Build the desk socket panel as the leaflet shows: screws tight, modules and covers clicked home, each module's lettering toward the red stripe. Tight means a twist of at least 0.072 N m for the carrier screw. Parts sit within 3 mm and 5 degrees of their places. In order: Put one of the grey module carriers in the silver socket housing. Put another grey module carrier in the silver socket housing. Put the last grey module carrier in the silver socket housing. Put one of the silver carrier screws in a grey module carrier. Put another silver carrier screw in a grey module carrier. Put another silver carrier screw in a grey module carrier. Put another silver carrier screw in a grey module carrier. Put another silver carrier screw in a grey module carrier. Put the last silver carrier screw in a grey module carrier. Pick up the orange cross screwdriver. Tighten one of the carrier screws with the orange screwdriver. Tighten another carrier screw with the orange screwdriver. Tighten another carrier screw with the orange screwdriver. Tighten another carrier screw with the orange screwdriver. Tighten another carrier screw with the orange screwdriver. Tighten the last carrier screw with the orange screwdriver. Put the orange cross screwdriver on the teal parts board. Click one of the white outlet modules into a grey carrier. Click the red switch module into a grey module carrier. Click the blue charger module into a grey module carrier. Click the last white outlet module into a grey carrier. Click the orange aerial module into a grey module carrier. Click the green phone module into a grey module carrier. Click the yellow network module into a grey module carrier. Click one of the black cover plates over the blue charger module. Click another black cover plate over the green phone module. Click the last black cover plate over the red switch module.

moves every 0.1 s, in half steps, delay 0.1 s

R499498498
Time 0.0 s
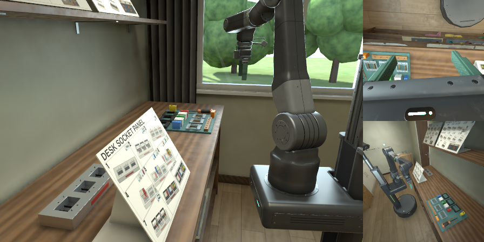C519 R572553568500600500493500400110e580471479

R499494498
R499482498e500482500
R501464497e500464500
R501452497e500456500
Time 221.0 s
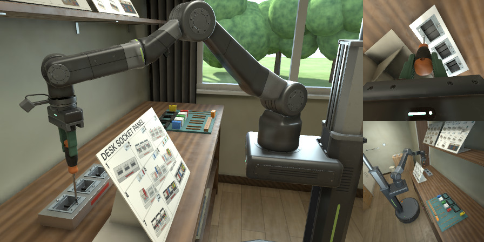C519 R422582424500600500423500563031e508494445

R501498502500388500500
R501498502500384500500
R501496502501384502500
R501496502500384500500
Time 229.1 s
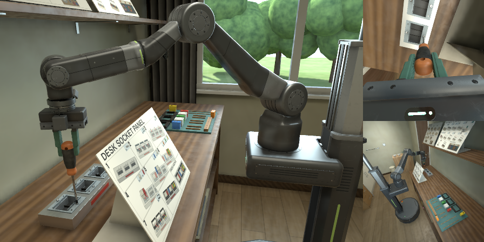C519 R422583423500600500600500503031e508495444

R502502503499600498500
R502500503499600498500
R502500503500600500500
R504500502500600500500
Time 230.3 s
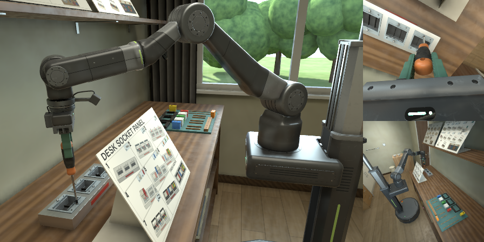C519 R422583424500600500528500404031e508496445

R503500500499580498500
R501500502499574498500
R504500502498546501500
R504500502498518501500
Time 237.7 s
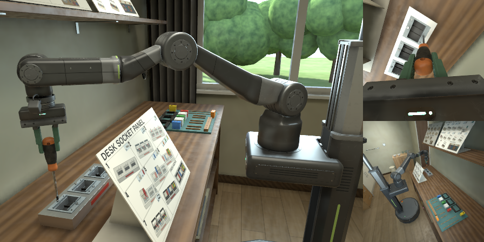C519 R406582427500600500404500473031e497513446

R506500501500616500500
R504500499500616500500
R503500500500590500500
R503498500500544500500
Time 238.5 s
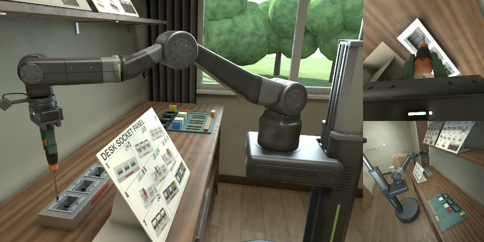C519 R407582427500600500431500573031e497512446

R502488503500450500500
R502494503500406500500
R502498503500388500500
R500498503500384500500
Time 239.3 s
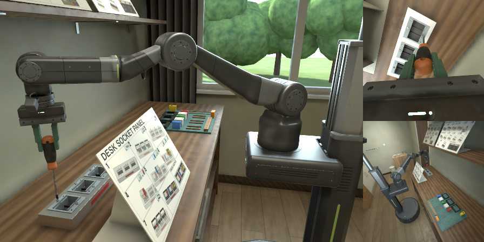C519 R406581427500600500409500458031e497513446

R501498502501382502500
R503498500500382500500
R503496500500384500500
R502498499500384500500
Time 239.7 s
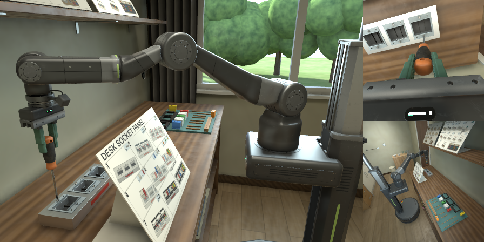C519 R406581427500600500476500403031e497513446

R502498499500382500500
R503498500500382500500
R506496501500384500500
R506498501501384502500
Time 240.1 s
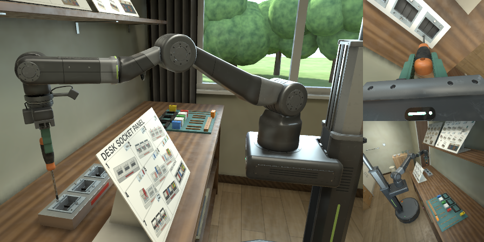C519 R406581427500600500560500420031e497514445

R504498499501384502500
R503498500500384500500
R504496502500382500500
R504498502500382500500
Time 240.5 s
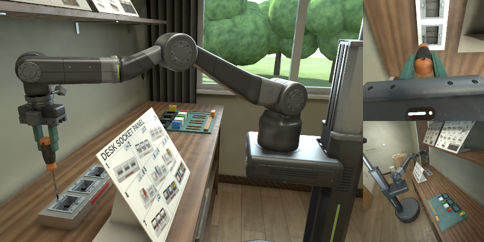C519 R406581427500600500600500496031e497514445

R506496501500384500500
R506498501500392500500
R504504502498432501500
R502508503498484501500
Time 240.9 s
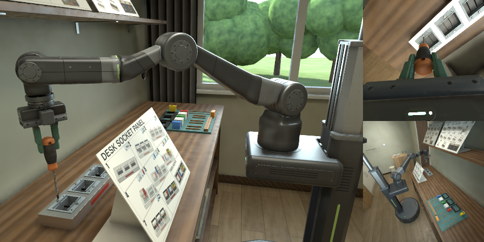C519 R407581427500600500568500574031e497513445

R501506502500546500500
R501502502502594499500
R501502502500612500500
R502502503500618500500
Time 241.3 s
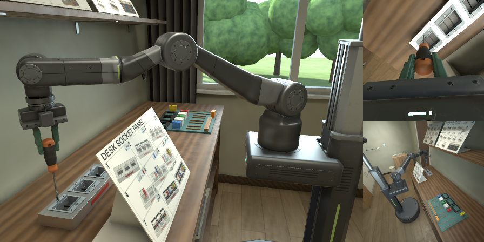C519 R406582427500600500584500554031e497514445

R502502503500618500500
R501502502500618500500
R502502503499618498500
R502502503499618498500
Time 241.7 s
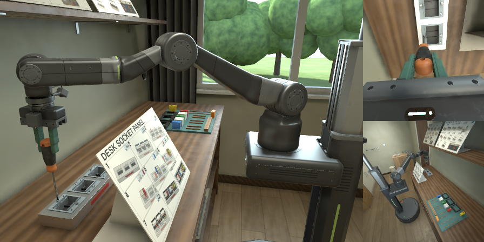C519 R406582427499600500595501469031e497514445

R502502503500618500500
R502500503500618500500
R502500503500618500500
R504500505500618500500
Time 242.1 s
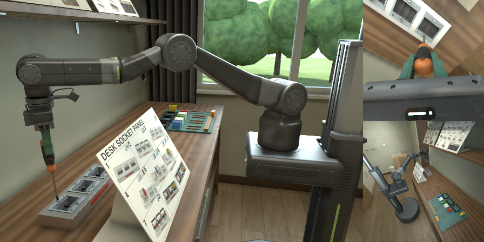C519 R406582427500600500536500407031e497514445

R505500504500618500500
R505500504500618500500
R504500502500616500500
R504500502500616500500
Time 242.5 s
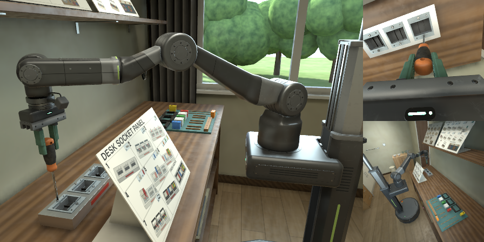C519 R406582427500600500450500414031e497514445

R504500502500616500500
R504500502498618501500
R504500502500618500500
R504500502500616500500
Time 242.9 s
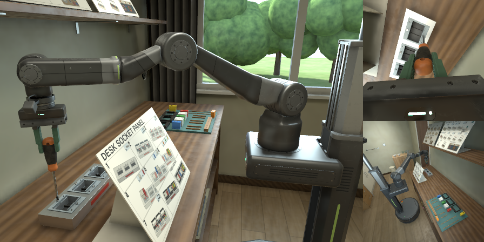C519 R406582427500600500401500485031e497513446

R504500502500616500500
R504500502500610500500
R503500500500568500500
hold
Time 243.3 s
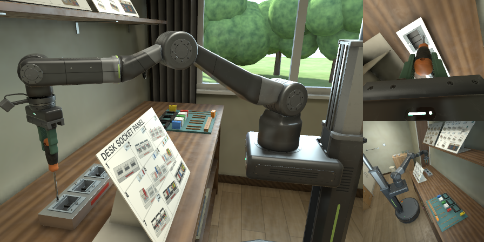C519 R407582427500600499424501565031e497513446

R503500500501504502500
hold
R502500503
R502500503500498500500
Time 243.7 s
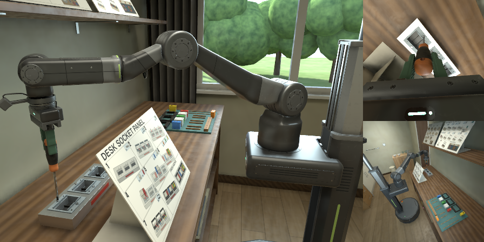C519 R407582427500600500432500573031e497512446

R502494503
R501488502502490499500
R502488503501450502500
R502494503501406502500
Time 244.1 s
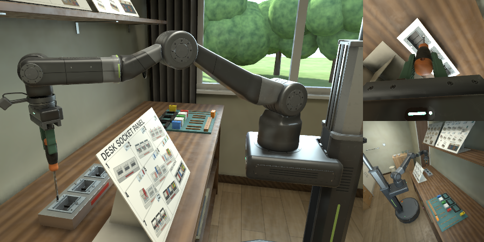C519 R407582427500600500430500571031e497513446

R502494503500386500500
R501498502500384500500
R501498502500384500500
R501496502500384500500
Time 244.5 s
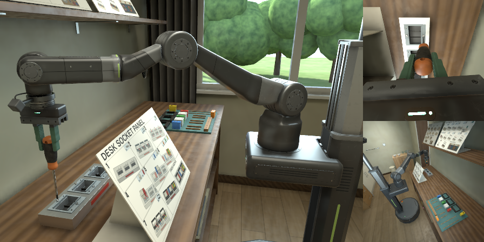C519 R406581428500600500400500500031e497512446

R501498502500384500500
R501498502500384500500
R501496502500382500500
R501496502500382500500
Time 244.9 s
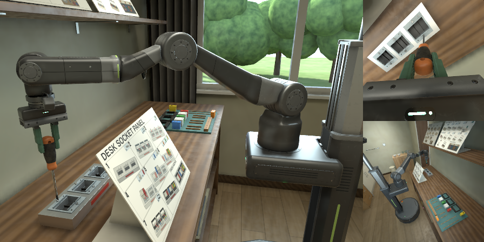C519 R406581427500600500436500423031e497513446

R503498500500384500500
R503498500500384500500
R502498499500382500500
R503498500500382500500
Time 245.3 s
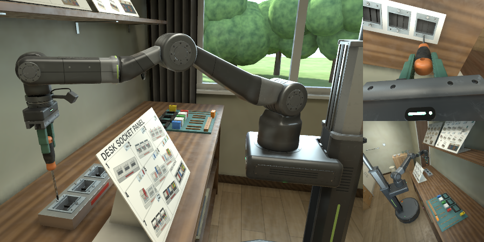C519 R406581427500600500520500402031e497514445

R504498499500384500500
R504496499501384502500
R504496499500384503500
R504496502500384500500
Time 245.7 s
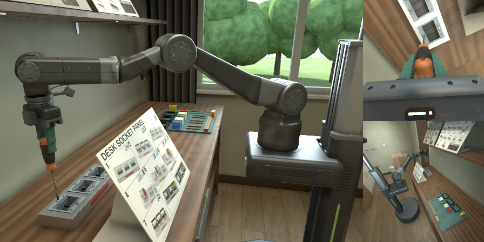C519 R406581427500600500589500454031e497514445

R504498502500382500500
R503498500500382500500
R506496501500384500500
R506498501500392500500
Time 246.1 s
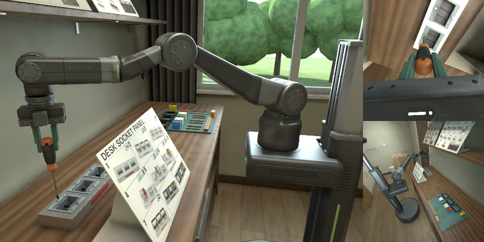C519 R406581427500600500592500540031e497514445

R504504502498432501500
R502508503498484501500
R502506503500546500500
R501502502500594500500
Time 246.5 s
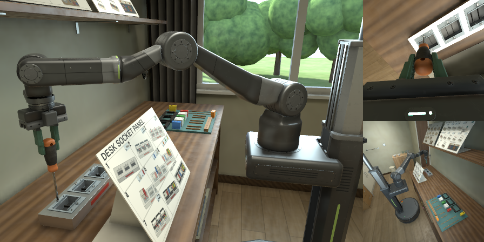C519 R406582427500600499565501576031e497513445

R501502502502612499500
R501502502500616500500
R502502503500618500500
R502502503500620500500
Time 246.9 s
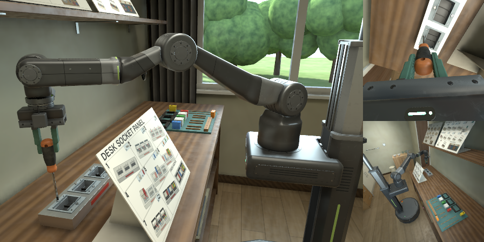C519 R406582427499600500600501502031e497514445

R501502504499620498500
R502502503499618498500
R502502503500618500500
R502500503500618500500
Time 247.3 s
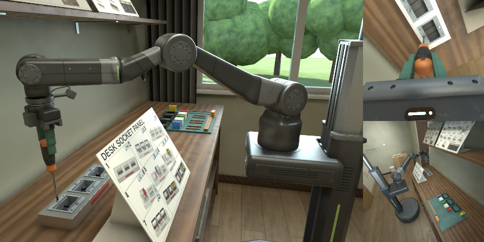C519 R406583427500600500564500424031e497514445

R502500503500618500500
R502500503500618500500
R505500504500616500500
R505500504498616501500
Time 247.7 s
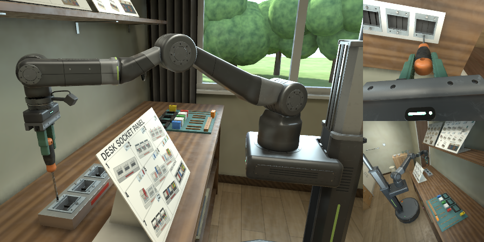C519 R406583427500600500492500400031e497514445

R505500504498618501500
R504500502500618500500
R504500502500616500500
R504500502500616500500
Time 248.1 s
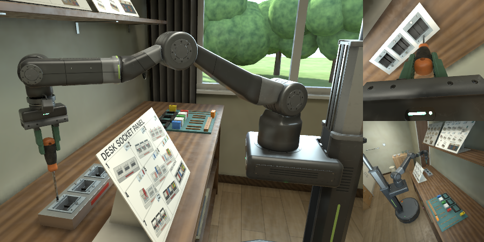C519 R406583428500600500417500444031e497513446

R504500502500616500500
R503500500500616500500
R503500500500618500500
R503500500500610500500
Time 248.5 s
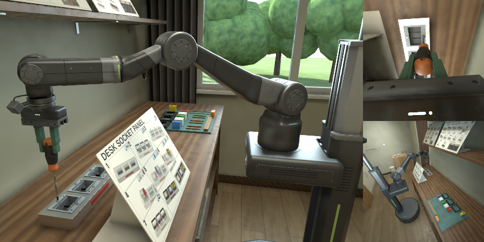C519 R407583427500600500404500528031e497513446

R504500502500568500500
hold
hold
hold
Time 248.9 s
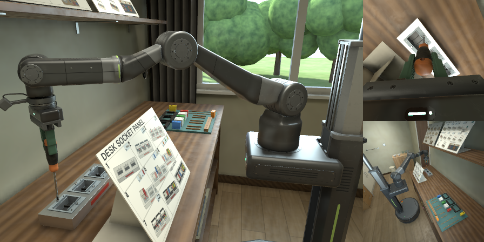C519 R407583427500600499431500573031e497512446

R503494500
R504488502501492502500
R502488503501452502500
R502492503500406500500
R500498503500386500500
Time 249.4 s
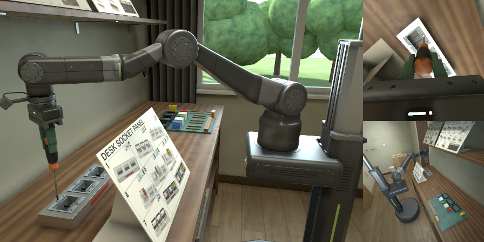C519 R407581427500600500421500561031e498512446

R500498503500384500500
R502496503500384500500
R502496503500384500500
R501496502500384500500
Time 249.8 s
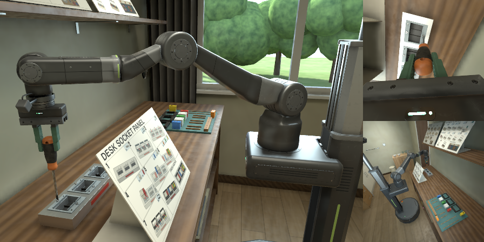C519 R406581428500600500405500468031e497513446

R501498502500384500500
R500498500500382500500
R500496500500382500500
R503498500500384500500
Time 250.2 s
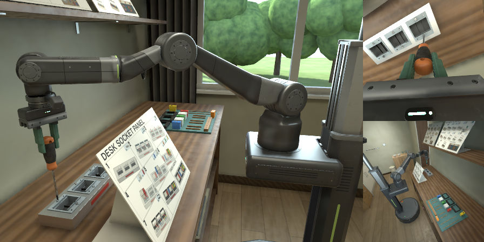C519 R406581427500600500455500411031e497514446

R503498500500384500500
R503496500500382500500
R504498499500382500500
R504498499498384501500
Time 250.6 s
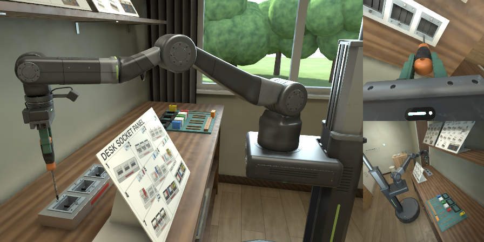C519 R406581427500600500551500414031e497515445

R503498500498384501500
R503496500501384502500
R504498499501384502500
R506498501500382500500
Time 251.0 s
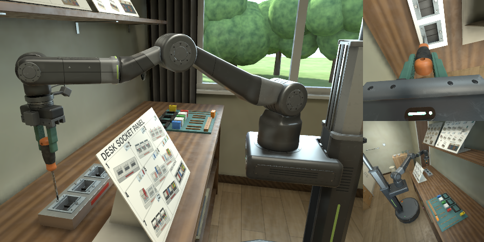C519 R406581427500600500597500474031e497514445

R504496502500382500500
R504496502500384500500
R506498501500392500500
R504504502498432501500
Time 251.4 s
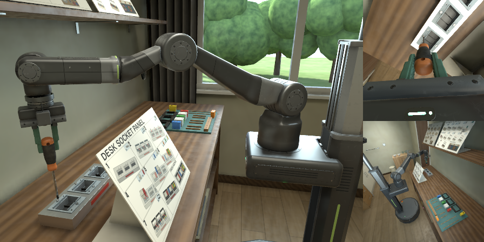C519 R406581427500600500581500559031e497514445

R504508502498484501500
R501506502500546500500
R501502502502594499500
R501502502500612500500
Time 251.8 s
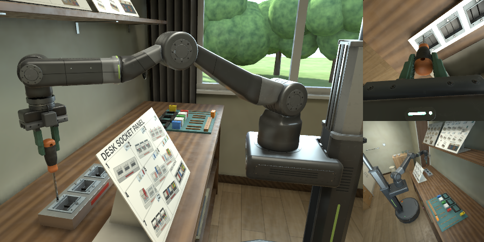C519 R406583427500600500571501570031e497513445

R502502503500616500500
R502502503500618500500
R502502503499620498500
R502502503499618498500
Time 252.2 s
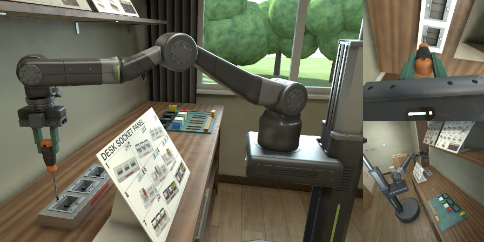C519 R406583427499600500600501491031e497514445

R502502503499618498500
R502502503500618500500
R502500503500618500500
R502500503499618498500
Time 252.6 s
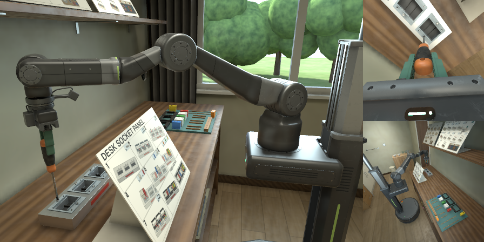C519 R406583427499600500556500417031e497514445

R504500505499618498500
R505500504500618500500
R505500504500616500500
R504500502500616500500
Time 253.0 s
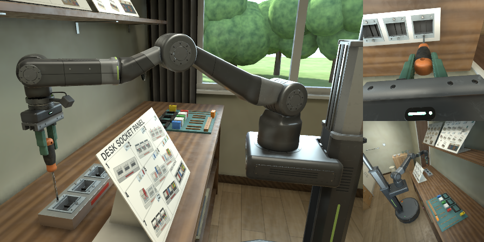C519 R406583427500600500470500405031e497514446

R504500502500618500500
R504500502500618500500
R504500502500616500500
R504500502500616500500
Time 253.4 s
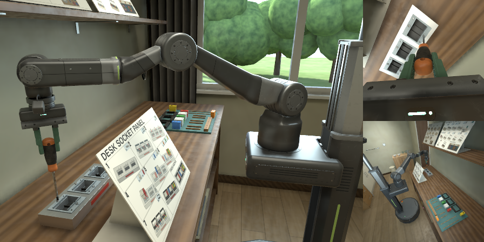C519 R406583427500600500407500463031e497514446

R506500501500616500500
R506500501500616500500
R503500500500610500500
R503500500500568500500
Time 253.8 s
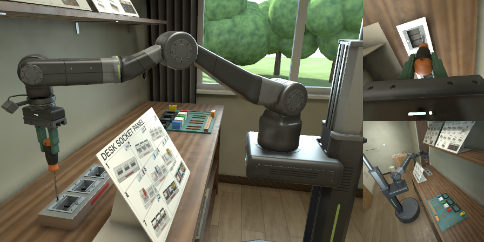C519 R407583427500600500413500549031e497513446

R504500502500524500500
hold
hold
R501494502
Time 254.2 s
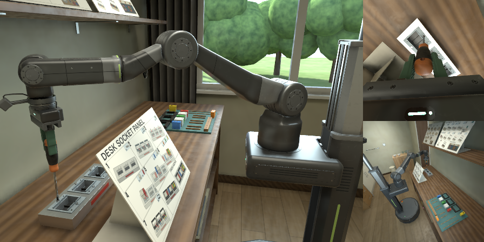C519 R407583427500600499432500573031e497512446

R501488502502490499500
R502488503501450502500
R502492503500406503500
R502494503500386500500
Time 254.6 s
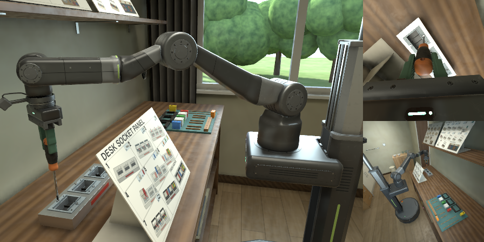C519 R407582427500600500421500561031e497512446

R502498503500384500500
R502500503500384500500
R501496502500384500500
R500496503500384500500
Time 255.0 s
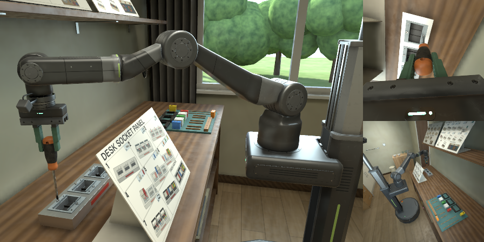C519 R407582428500600500402500478031e497512446

R501498502500384500500
R501498502500382500500
R502496499500382500500
R502496499500384500500
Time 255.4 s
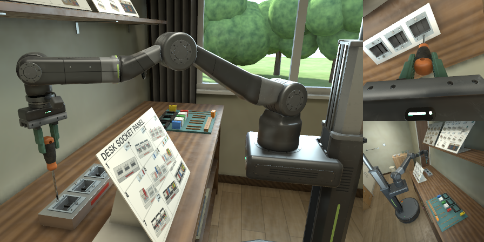C519 R406582428500600500455500411031e497514446

R503498500500384500500
R503498500501384502500
R503498500501382502500
R503498500500382500500
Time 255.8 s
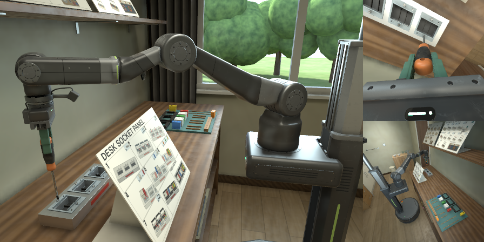C519 R406581427500600500541500409031e497514445

R503498500500384500500
R504498499500384500500
R504496499500384500500
R506496501500384500500
